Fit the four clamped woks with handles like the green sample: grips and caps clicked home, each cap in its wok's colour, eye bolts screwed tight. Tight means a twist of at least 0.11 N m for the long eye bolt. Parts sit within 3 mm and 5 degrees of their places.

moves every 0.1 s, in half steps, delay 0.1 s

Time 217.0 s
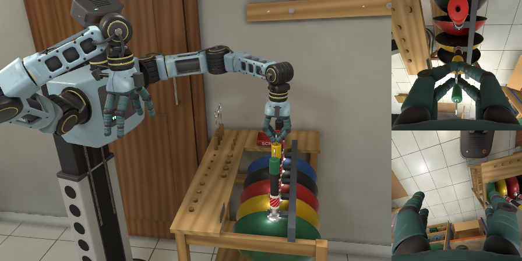C524 R457587467500600500544500590112t519434631i519566631m481566631r481434631e388561449 L559644549496600500597504478000t519506629i519495629m481492630r481508630e515589610

L497500497499582492500t500490495i500516492m500519490r500482491
L497500499498602494500t500488494i500519490m500520489r500479489
L497500499499602498500r500480489
L497500499499588498500i500517490
L498500501500558500500
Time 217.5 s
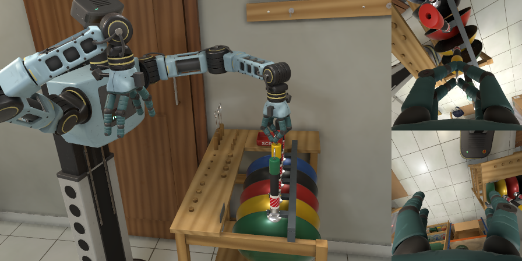C524 R457587467500600500544500590112t519434631i519566631m481566631r481434631e388561449 L559644548500600500573500432000t519505628i519496629m481494629r481506629e515590611

hold
hold
hold
hold
L499500503495492491500t499493496i500513492m500514492r500486492
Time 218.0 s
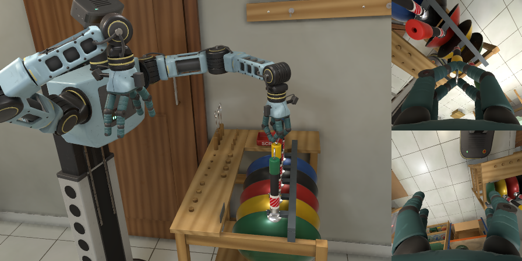C524 R457587467500600500544500590112t519434631i519566631m481566631r481434631e388561449 L559644548500600500553500415000t519504628i519496629m481494629r481506629e515590611

L498500505491484482500t500497499i500505498m500505498r500495498
L497500508488478475500t500501500i500499500m500499500r500501500
L495500510488474473500t500503500i500496500m500498500r500503500
L494500513488474473500t500505500i500494501m500496500r500505500
L493500515489474472500t500517501i500483501m500485500r500516500e494492547
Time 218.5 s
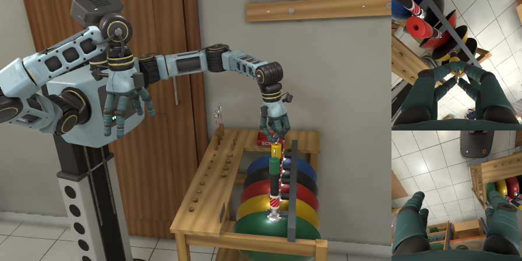C524 R457587467500600500544500590112t519434631i519566631m481566631r481434631e388561449 L559644549512599496561489422000t519507629i519495629m481491630r481508630e515589618

L489498517489474472500t499517502i500484502m500484501r500518501e493490543
L487498516491474469500t499511502m500489501r500512501
L484500515491476471500i500494501r500504501
L482498513494476472500i500497500
L473500508497474480500i500498500
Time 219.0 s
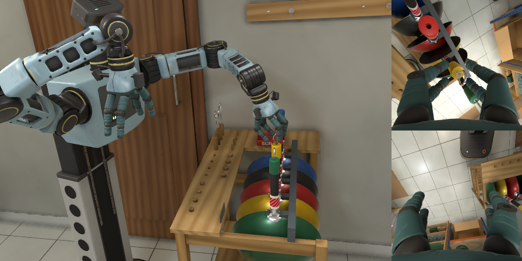C524 R457587467500600500544500590112t519434631i519566631m481566631r481434631e388561449 L558644552533594493570470436029t518524631i519478631m481477631r481524631e513588628

L465500505498470490500
L469500509500470496500
L478500521500470500500
L493498533500470500500
L506498538500470500500r500495499
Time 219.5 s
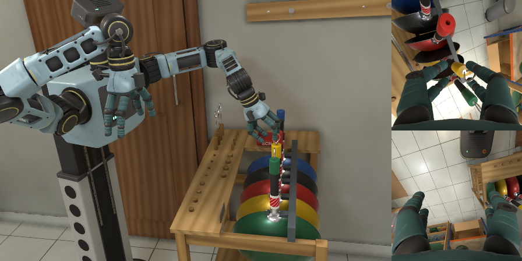C524 R457588466500600500544500590112t519434631i519566631m481566631r481434631e388561449 L553644554543590499579462451031t518524631i519476631m481477631r481528632e513588629

L519498533500468500500r500495499
L526500524500468500500r500498499
L524502502500468500500
L515502477500470500500r500503501
L499500458500470500500r500505501
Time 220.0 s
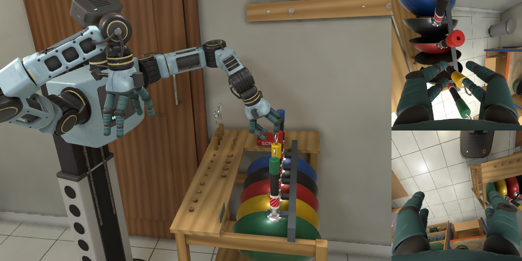C524 R457587467500600500544500590112t519434631i519566631m481566631r481434631e388561449 L556644559542590508587462469031t518524631i519476631m481476631r481519630e513588628

L485500448500470500500r500506501
L473498452500476500500
L467498463500482500500r500503501
L465498487
L470498511r500497500
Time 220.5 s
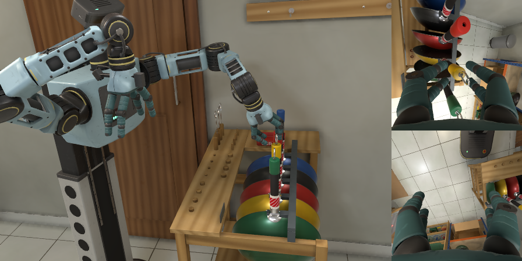C524 R457588467500600500544500590112t519434631i519566631m481566631r481434631e388561449 L554644551539591516592463487031t518524631i519476631m481476631r481528631e515588616

L484498536r500495499e498492529
L497498548500500500500r500494499
L512498549r500493499
L524500542r500496499
L531500520
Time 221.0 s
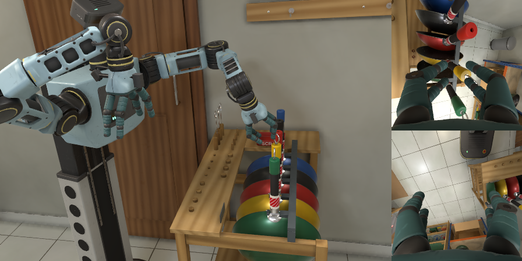C524 R456588466500600500545500590112t519434631i519566631m481566631r481434631e388561449 L551644555539590517592463488031t518524631i519476631m481476631r481521631e514587621

L530502495r500503501
L516502468r500505501
L501500452r500506501
L484500453r500506501
L473498463r500504501
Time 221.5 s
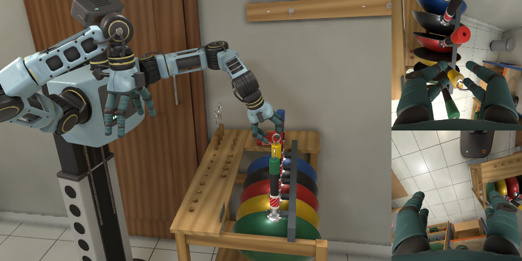C524 R457587467500600500544500590112t519434631i519566631m481566631r481434631e388561449 L555645554539591517592463489031t518524631i519476631m481476631r481522631e514587618

L467498487
L468496512r500498500
L481498535r500495499
L495498549r500494499
L512500549r500493499
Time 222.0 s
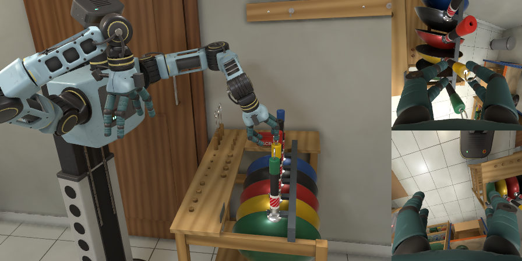C524 R457588466500600500544500590112t519434631i519566631m481566631r481434631e388561449 L551644551539590517592463488031t518524631i519476631m481476631r481529632e515587617

L523500545r500495499
L530500523
L529502498r500503501
L518502470r500505501
L504500454r500506502
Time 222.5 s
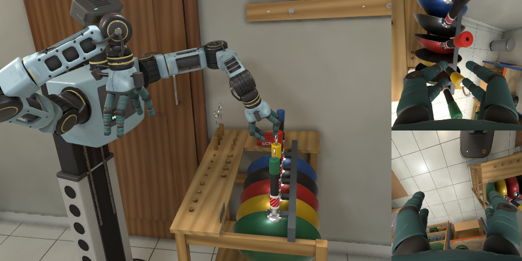C524 R457587467500600500544500590112t519434631i519566631m481566631r481434631e388561449 L554644558539591517592463488031t518524631i519476631m481476631r481519630e514588622

L486500452r500506502
L472498461r500504501
L466498485
L469498508
L480498533r500496499
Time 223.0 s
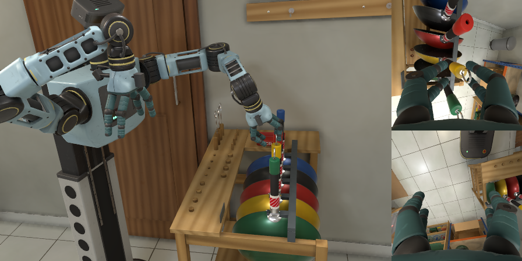C524 R457588466500600500544500590112t519434631i519566631m481566631r481434631e388561449 L553645550539591517592463489031t518524631i519476631m481476631r481529632e515588615

L492498548r500494499
L508498550
L521498545r500495499
L531500525
L530502501
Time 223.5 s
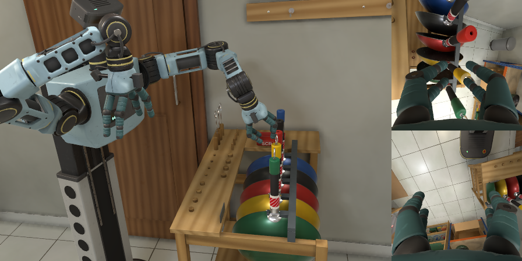C524 R456588466500600500544500590112t519434631i519566631m481566631r481434631e388561449 L551644556539590517592463488031t518524631i519476631m481476631r481520630e514588622

L520502473r500504500
L505500457r500505501
L493500458r500506501e502492459
L486498469e501496470
L485498482r500501500e500494483
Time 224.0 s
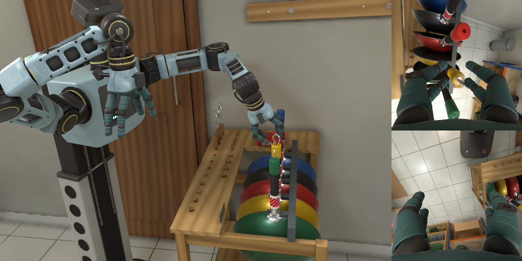C524 R457588467500600500544500590112t519434631i519566631m481566631r481434631e388561449 L555645553539591517592463489031t518524631i519476631m481476631r481525631e515588617

hold
Lr500496499
Lr500494499
Lr500492499
Lr500491499
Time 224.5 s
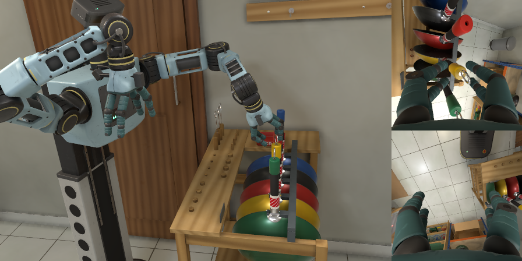C524 R457587467500600500544500590112t519434631i519566631m481566631r481434631e388561449 L554645551539591517592463489031t518524631i519476631m481476631r481530632e515587615

L503492497497494508500t500495500i500504500m500505500r500498499
L514486491489480521500r500499499
L522476490480460533500t500495500i500504500m500505500
L526470490472440538500t500495500i500504500m500505500
L524472495467426538500t500495500i500504500m500505500
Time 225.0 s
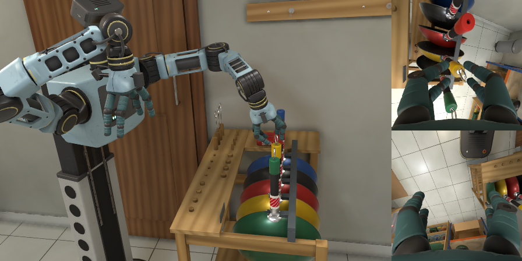C524 R456587467500600500544500590112t519434631i519566631m481566631r481434631e388561449 L556643549529594516596471499023t518519631i519480631m481481631r481528631e515587613

L519480499464418535500t500495500i500504500m500505500
L512488504468414527500t500495500i500504500m500505500
L504494505478414515500t500495500i500504500m500505500
L500498504489414506500t500495500i500504500m500505500
L499498503496414501500t500495500i500504500m500505500
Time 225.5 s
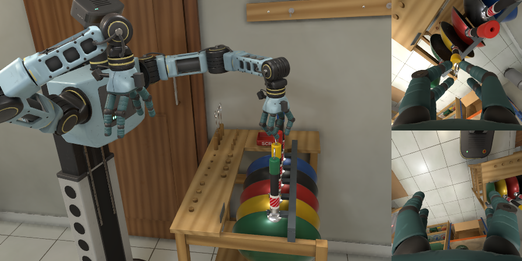C524 R457587467500600500544500590112t519434631i519566631m481566631r481434631e388561449 L559640548501600502583498555009t518511631i519485631m481488631r481528631e515590611

L498504501500414500500t500495500i500504500m500505500
L498512501499414498500i500504500m500505500
L498520501499428498500i500504500
L499524503500454500500i500504500
L499522503500496500500i500505500
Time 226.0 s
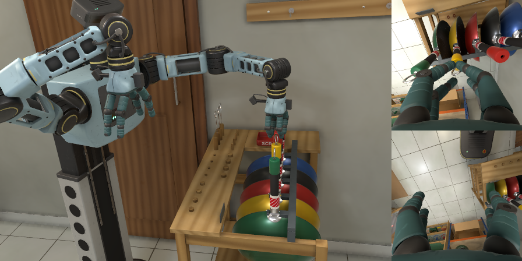C524 R457588467500600500544500590112t519434631i519566631m481566631r481434631e388561449 L559641548500600500537500593000t518505631i519491631m481495631r481528631e515590611

L499516503500540500500t500496498i500505498m500505498r500495499
L499508503500582500500t500491496i500511495m500511495r500488498
L497502503500618500500t500495498i500505497m500504498r500495499
L497498503500640500500
L499498503500652500500t500498499i500505498r500501500
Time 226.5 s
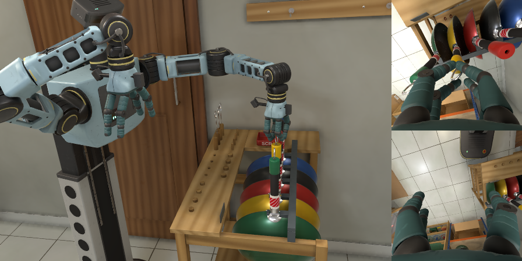C524 R457587467500600500544500590112t519434631i519566631m481566631r481434631e388561449 L559644548500600500562500578000t519504631i519492631m481502628r481521630e515592611

L501500502500656500500t500492496i500516493m500507496r500490498
L501500502500656500500t499482488i500532480m500522484r500473488
L501500502498646501500t499474480i500543464m500530471r500461476
L503500501498628501500t498473478i500547457m500530469r500459471
L502502499498596501500t499471475i500549450m500529467r500456465
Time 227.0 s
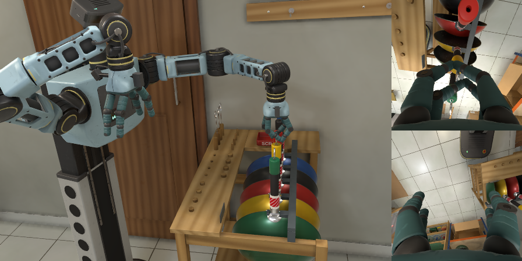C524 R456587467500600500544500590112t519434631i519566631m481566631r481434631e388561449 L558644548500600501599500483000t520499628i519490631m481510623r481518629e515592611

L497502499500558500500i500549451
Lm500529468
Lt499472476
Lt499471476
L498502501
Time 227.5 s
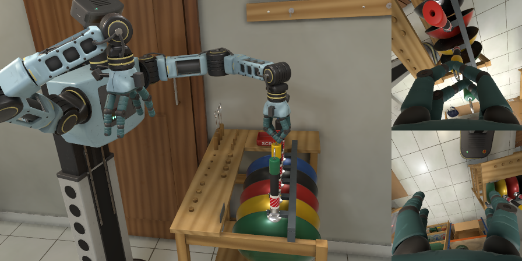C524 R457587467500600500544500590112t519434631i519566631m481566631r481434631e388561449 L559644548500600500582500443000t519499628i519491632m481511623r481518629e515592611

L498502501499504498500
L498502501499524498500
L498502501500550500500
L498502501500582500500t499472476
L498502501500602500500
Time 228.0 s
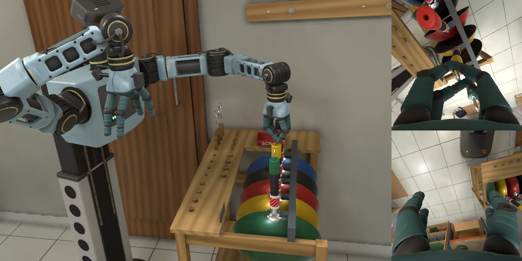C524 R457587467500600500544500590112t519434631i519566631m481566631r481434631e388561449 L559644548500600500572500430000t519498628i519491632m481511623r481518629e515592611

L498502501500604500500r500456466
L496500501500590500500
L497498503500560500500
hold
hold
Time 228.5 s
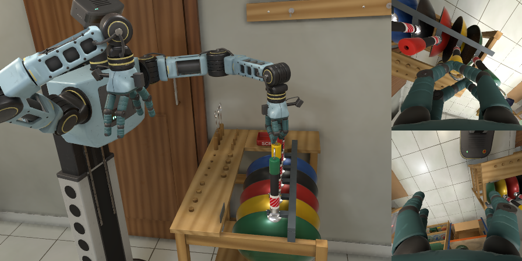C524 R457587467500600500544500590112t519434631i519566631m481566631r481434631e388561449 L559644548500600500519500402000t519499628i519491631m481511623r481518629e515593611

Lt500474478i500547455m500526471r500459469
Lt500479483i500542464m500521478r500465477
Lt500484487i500536473m500515485r500473484
L496498501t499488490i500531477m500511489r500476487
L496496501t499501497i500514490m500494499r500487495
Lt500517502i500492499m500474506r500501501
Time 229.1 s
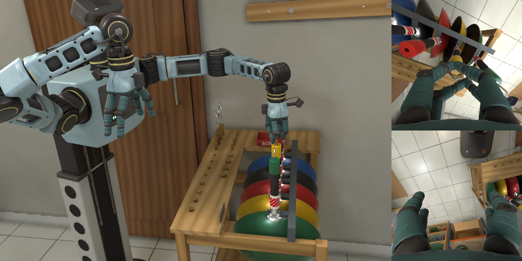C524 R457587467500600500544500590112t519434631i519566631m481566631r481434631e388561449 L559644548500600500516500401000t519502627i519492630m481509622r481517629e515593611

L499496503t500522503i500483502m500468508r500508503
hold
Lt500508501i500489502m500486503r500506502
L498488501t500501501i500497501m500495501r500501501
L498472501m500499501
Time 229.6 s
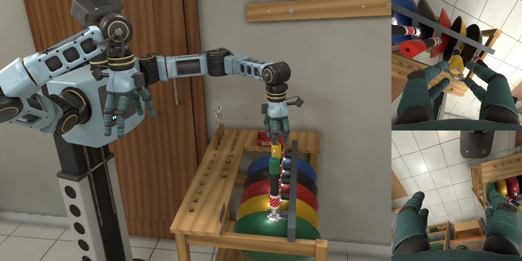C524 R457587467500600500544500590112t519434631i519566631m481566631r481434631e388561449 L559644548500600500516500401030t519523630i519477631m481478630r481523631e515592611

L496452506500498500500t500499501i500501500m500501501r500498500
L492436518500496500500t500499500
L483444541500490500500t500499500i500501500
L471470571500482500500t500499500i500501500m500501500e495486577
L461498605498474501500t500499500i500501500m500501500e489500613
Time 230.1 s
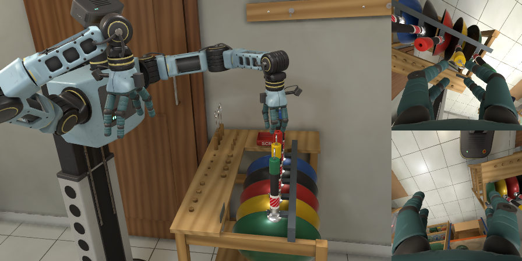C524 R457588466500600500544500590112t519434631i519566631m481566631r481434631e388561449 L558634551501600500520500402028t519522631i519478632m481478631r481522632e515589613

L450518634499466503500t500499500r500499500e475508642
L442526652501460502500t500499500i500502499m500501500r500498499
L438530663501458502500t500499500m500501500
L434530664501458502500
L434530664501458502500
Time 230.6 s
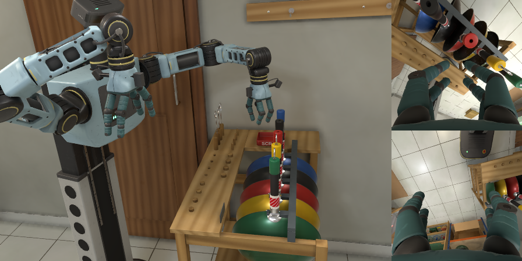C524 R457587467500600500544500590112t519434631i519566631m481566631r481434631e388561449 L548638579501600499543499410025t519521631i519480631m481479631r481520631e509590642

L434530664501456502500
L434530664501456504500
L435530666501456504500
L434530664501456504500
L434530664503456501500
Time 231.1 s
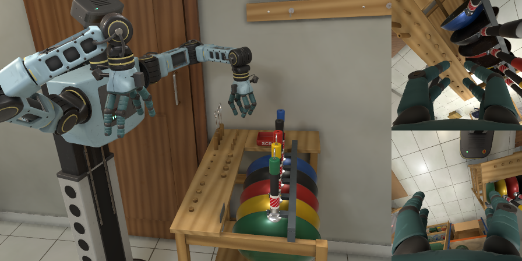C524 R457587467500600500544500590112t519434631i519566631m481566631r481434631e388561449 L535644612501600499568499427024t519520631i519480631m481480631r481520631e487594669

Re502502499 L434530664503458501500e354514560
L436530663503458501500
L436530663501458502500
L436530663501456502500
L434528664501456502500e374504505
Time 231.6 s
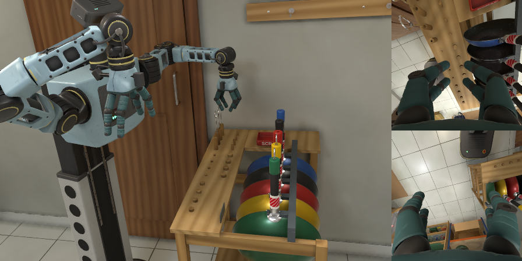C524 R457587467500600500544500590112t519434631i519566631m481566631r481434631e388561449 L522650646501600499587499451024t519520631i519480631m481480631r481520631e457596682

L437528656503458501500e394504497
L444524639503464501500e416504493
L456520609503472501500e440502493
L469512576503480501500e464500494
L480508544e481504496
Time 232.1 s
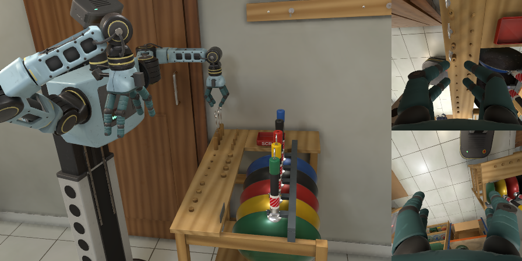C524 R457587467500600500544500590112t519434631i519566631m481566631r481434631e388561449 L511655674500600499597500474024t519520631i519480631m481480631r481520631e436597682

L491502521502494499500e489502498
hold
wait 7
L497498499
L497498497
hold
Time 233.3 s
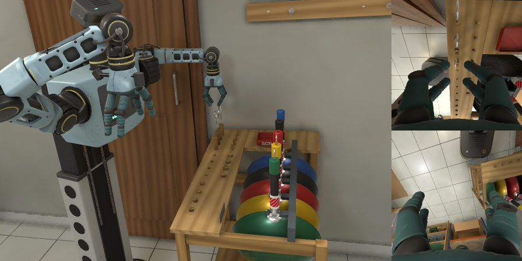C524 R457587467500600500544500590112t519434631i519566631m481566631r481434631e388561449 L510656678500600500598500478024t519520631i519480631m481480631r481520631e433597681

hold
hold
L499512498t500495500i500504500m500504500r500496500
L499530498
L499554498i500504500m500504500r500496500
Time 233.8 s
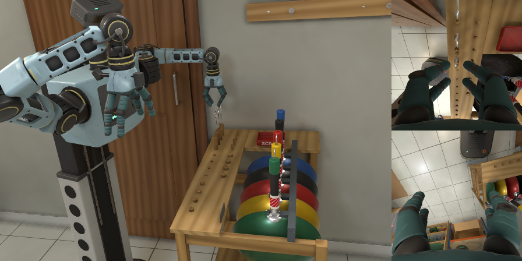C524 R457587467500600500544500590112t519434631i519566631m481566631r481434631e388561449 L510657677500600500598500478020t519518631i519482631m481481631r481518631e433597681

L499570498t500497499i500505499m500505499r500496499
L499566498t500499500i500501500m500502500r500499500e509510501
L497550499500500500500t500497499i500503499m500504499r500497499
L497528499t500501501i500499501m500499501r500501501
Lr500501501
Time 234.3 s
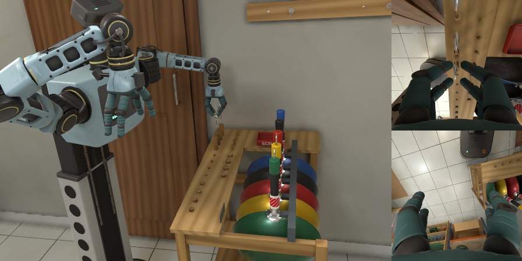C524 R457587467500600500544500590112t519434631i519566631m481566631r481434631e388561449 L510669677500600500598500478011t519514630i519486630m481486630r481514630e435598682

Lr500501501
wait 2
Lt500497500i500503500m500503500r500497500
hold
Lt500496499i500503499m500503499
Lt500496499i500503499m500504499r500497499
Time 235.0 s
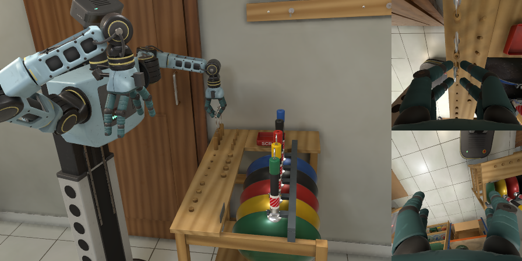C524 R457587467500600500544500590112t519434631i519566631m481566631r481434631e388561449 L510670677500600500598500478010t519513631i519487631m481487631r481513631e435599682

Lt500496499i500503499r500497499
Lm500503499r500497499
Lt500497499i500503499m500503499r500497499
Lt500497499m500503499
Lt500497500i500502500r500497500
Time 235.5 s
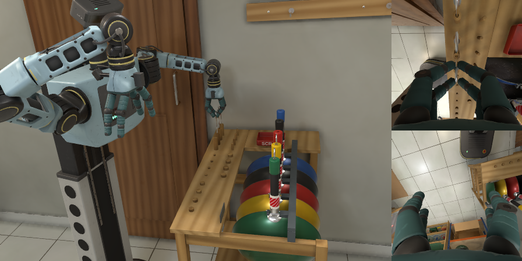C524 R457587467500600500544500590112t519434631i519566631m481566631r481434631e388561449 L510670677500600500598500478001t519508630i519490630m481491630r481509630e435599682

Li500502500m500503500r500498500
Li500502500r500497500
Lt499498500r500497499
Lt499497499i500503499m500504498r500496498
hold
Lt500498498i500504498
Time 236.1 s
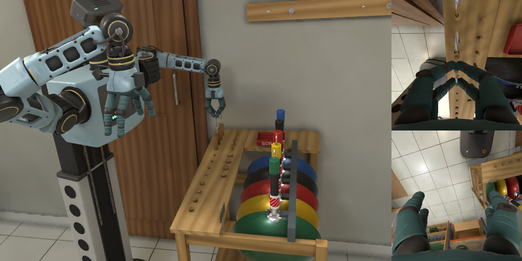C524 R457587467500600500544500590112t519434631i519566631m481566631r481434631e388561449 L510670677500600500598500478000t518505630i519491630m481493630r481507630e435599682

L500498500
L500492500t500499499
L498484501
L497458499
L497422499e487494499
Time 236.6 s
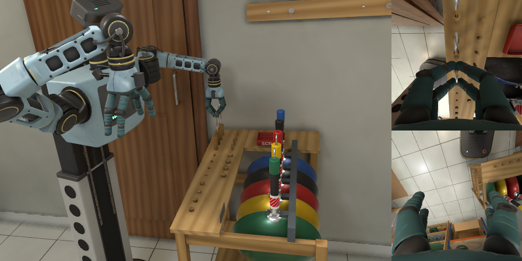C524 R457587467500600500544500590112t519434631i519566631m481566631r481434631e388561449 L510669677500600500598500478000t518506630i519492630m481494630r481507630e435599682

L499394496e491492499
L498384494e496492500
L502398478e507492502
L508424454
L516450419
